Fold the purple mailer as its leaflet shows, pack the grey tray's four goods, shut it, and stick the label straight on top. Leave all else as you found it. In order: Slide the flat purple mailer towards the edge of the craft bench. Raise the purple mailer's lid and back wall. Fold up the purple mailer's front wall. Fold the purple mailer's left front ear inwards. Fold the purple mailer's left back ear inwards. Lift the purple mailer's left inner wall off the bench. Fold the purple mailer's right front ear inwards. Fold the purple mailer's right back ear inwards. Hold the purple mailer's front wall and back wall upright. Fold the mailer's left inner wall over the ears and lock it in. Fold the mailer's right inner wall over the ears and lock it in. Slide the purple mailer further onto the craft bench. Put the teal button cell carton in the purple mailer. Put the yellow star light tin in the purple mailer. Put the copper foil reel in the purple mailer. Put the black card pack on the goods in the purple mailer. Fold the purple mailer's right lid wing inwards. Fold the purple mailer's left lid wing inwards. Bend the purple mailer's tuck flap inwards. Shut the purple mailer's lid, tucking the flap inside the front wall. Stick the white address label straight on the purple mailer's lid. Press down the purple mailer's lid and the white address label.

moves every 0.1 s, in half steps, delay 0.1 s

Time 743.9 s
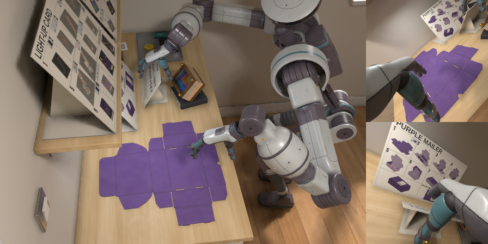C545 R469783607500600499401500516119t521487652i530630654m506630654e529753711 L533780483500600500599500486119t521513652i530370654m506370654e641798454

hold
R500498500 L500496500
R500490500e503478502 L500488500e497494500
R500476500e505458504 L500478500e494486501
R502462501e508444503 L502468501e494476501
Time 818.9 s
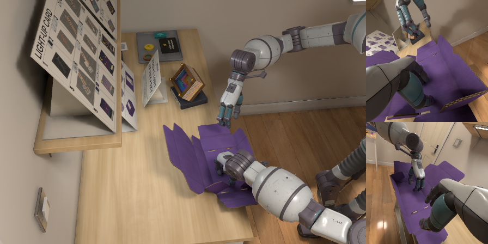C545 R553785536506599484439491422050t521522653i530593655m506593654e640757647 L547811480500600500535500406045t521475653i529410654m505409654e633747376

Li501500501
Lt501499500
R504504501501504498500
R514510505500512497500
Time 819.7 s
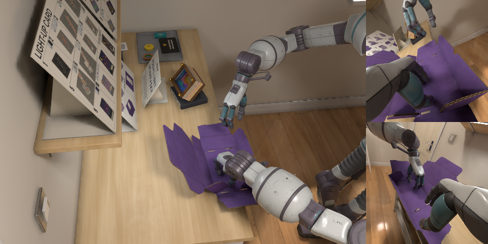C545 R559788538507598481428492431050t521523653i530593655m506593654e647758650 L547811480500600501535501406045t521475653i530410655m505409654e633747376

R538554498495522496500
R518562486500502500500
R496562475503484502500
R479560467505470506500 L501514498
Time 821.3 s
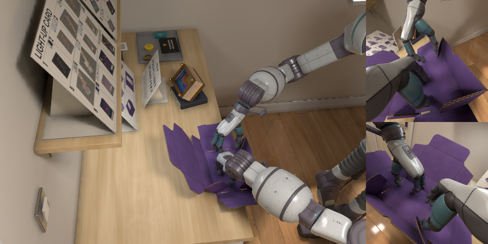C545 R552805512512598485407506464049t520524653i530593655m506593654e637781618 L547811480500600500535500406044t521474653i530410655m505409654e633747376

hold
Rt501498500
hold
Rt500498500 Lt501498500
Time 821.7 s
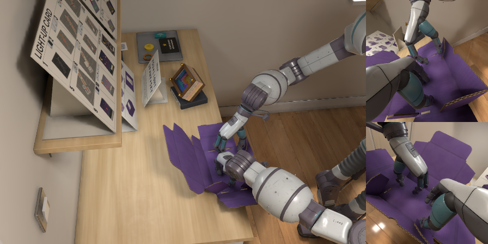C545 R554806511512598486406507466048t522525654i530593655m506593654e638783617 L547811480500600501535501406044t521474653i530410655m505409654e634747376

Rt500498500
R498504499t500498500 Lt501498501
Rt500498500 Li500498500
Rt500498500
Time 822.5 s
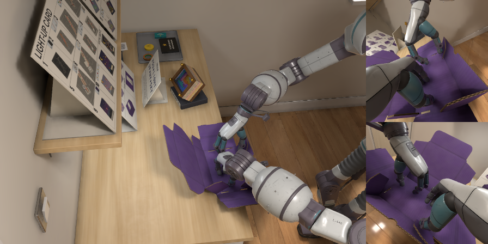C545 R554807511512598486406507466050t522523653i530593655m506593654e638783616 L547811480500600500535500406044t521474654i530409655m505409654e633747376

R460472558492478514500
R467480575488476516500
R472490589485490514500t500501500
R479500586481506509500t500501500 Lt501499500
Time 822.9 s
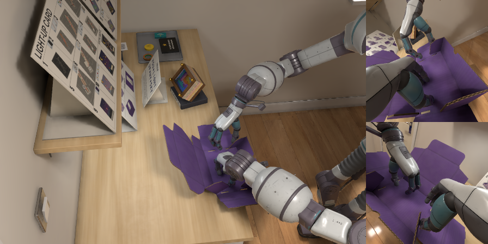C545 R547802521506598483411497454051t521522653i530593655m506593654e639776627 L547811480500600500535500406044t521474653i530409654m505409654e633747376

R482508576478520503500 Li500499500
R483510564477528501500
R479514556478532499500
R471514553478532499500 Lt502499500
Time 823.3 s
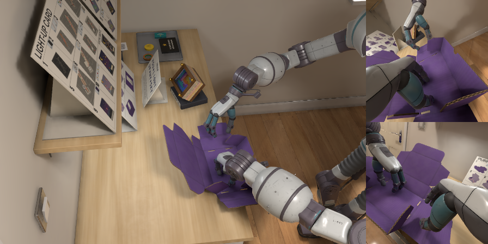C545 R543802536499595469407488465050t521523653i530593655m506593654e651773638 L547811480500600500535500406044t521474653i530409654m505409654e633747376

R449516547481528499500
R426516537484524498500
R404514516490516500500 Li500500501
R396514496
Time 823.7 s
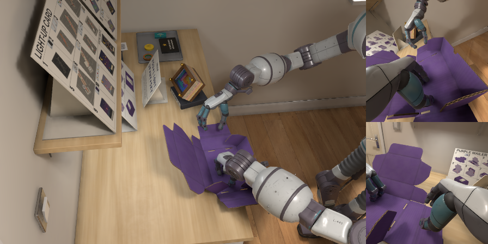C545 R533804545493590457402485486050t521523653i530593655m506593654e656777637 L547811480500600500535500406044t521474653i530409654m505409654e633747376

R393512484
R400512474
R434510452e440508446
R478508432
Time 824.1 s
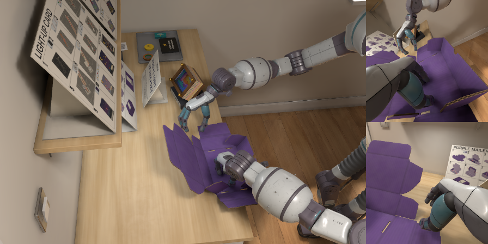C545 R513807543492589455402485489050t521523653i530593655m506593654e642778627 L547811480500600501535501406044t522474653i530410655m505409654e634747376

R530514445
R566514471
R581506497 Li500499500
R582490500 Lt500499501i500499500
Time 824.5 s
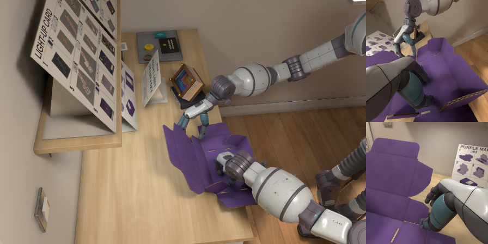C545 R516809533491589456402485489050t521523653i530593655m506593654e642782622 L547811480500600501535501406044t522474653i530410655m505409654e633747376

R574474490
R570468469
R556472444508500506500
R540486425516502512500i500498500
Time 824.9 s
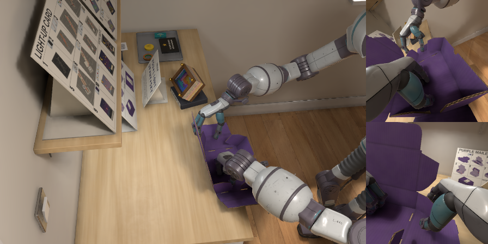C545 R531805531490589456402484489051t521523653i529595655m506593654e653784626 L547811480500600500535500406044t522474654i530410655m505409654e633747376

R520506411521504518500i501498500 Li500498500
R503522411523504519500i501498500
R490532426520502517500
R484532451513502512500e491520449 Lt500500499
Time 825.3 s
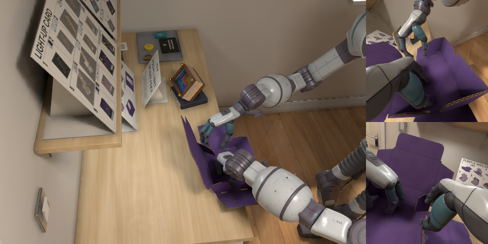C545 R536805516479593468404475489049t521523653i530592655m506593654e654793612 L547811480500600500535500406044t522473654i530410655m505409654e633747376

R486522475
R494510491503500502500 Lt500501499
Ri500501500
hold
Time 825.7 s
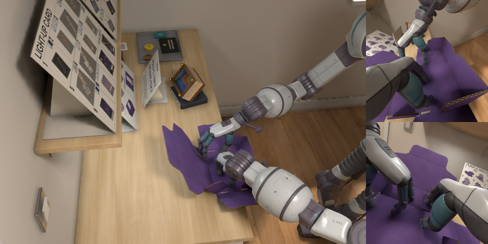C545 R534809510474593475405470489049t521523653i530592655m506593654e653795605 L547811480500600500535500406044t521474653i530410654m505409654e633747376

Li500499500
Lt500496500i500502500m500501500
R499498502i500502500 Lt501491499i500505499m500503499
R502478511497500498500 Lt501488498i500508499m500504499
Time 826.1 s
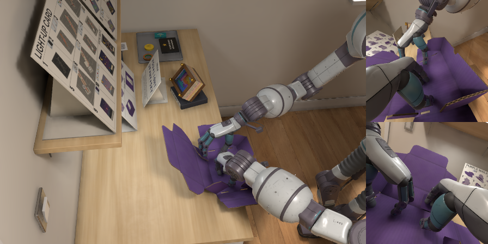C545 R534809510474593475405470488049t521523653i530592655m506593654e653795605 L547811480500600500535500406044t521474653i530410654m505410654e634747376

R507452520495500494500 Li500507499
R513424529493498492500 Lt500492499
R515408533491498491500 Lt500500501i500500501m500499501
R515414543485496487500i500499500 Lt499505502i500497501
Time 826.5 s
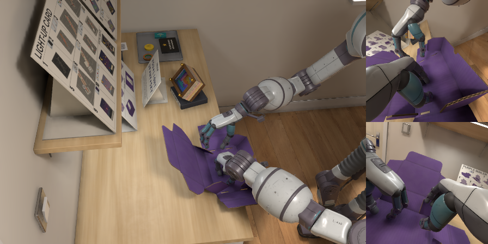C545 R536797514477593471404473489050t521523653i530594655m506593654e652793609 L547811480500600501535501406029t522464651i530416653m505413653e633747376

R511436553479496482500 Lt499506502i500496501m500498501
R502472561474496478500 Lt499507501
R497502565470496476500 Lt499508501i500496501
R494518565469496475500 Li500496501m500498500
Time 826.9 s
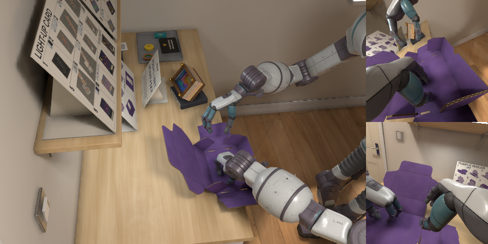C545 R539786524488589456402483490050t521523653i530593655m506593654e650787619 L547811480500600501535501406030t522465652i530415654m505412654e634747376

R494522565466496475500 Lt499507501
R496528556467498478500
R500536547464502481500
R506544532462504487500 Li500495501
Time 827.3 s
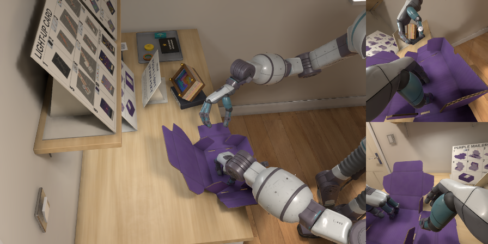C545 R539790536503577437401496491050t521523653i530593655m506593654e657783630 L547811480500600501535501406034t522467652i530415654m505411654e634747376

R511552518461508492500
R515556506465510494500
R516554499468510496500 Lt500506502
R512542497477508498500
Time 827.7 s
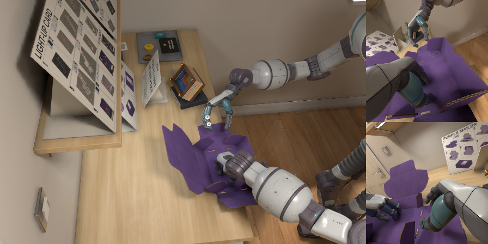C545 R542800539503558419400500497050t521523653i530593655m506593654e669787629 L547811480500600501535501406035t522468652i529415654m505411654e634747376

R508528499486508499500 Lt500506501
R503512500493504500500
hold
hold
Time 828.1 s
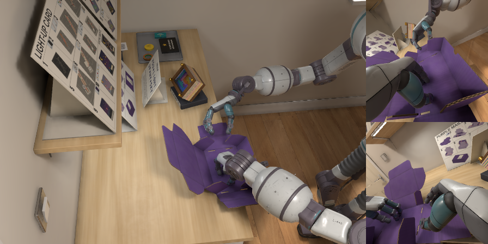C545 R543804538500550413400500500050t521523653i530593655m506593654e676790625 L547811480500600500535500406037t522469652i529413654m505410654e633747376

R498502499500500500500
Ri500501500
Rt500492501i500511499m500504500
Rt498471500i500529496m500523498
Rt499452492i500548487m500546490
Rt500444478i500552479m500552483
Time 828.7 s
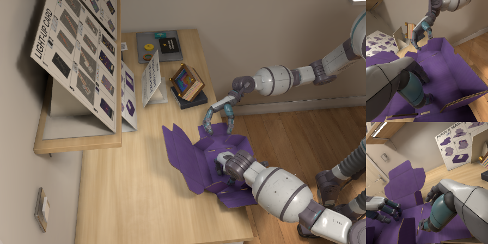C545 R543804538500550413400500500068t521514654i530604654m506600654e676790625 L547811480500600501535501406037t522469652i529413654m505410654e633747376

Rt501462480i500535483m500542481
Rt500478483i500520487
Rt500489490i500508494m500512492
hold
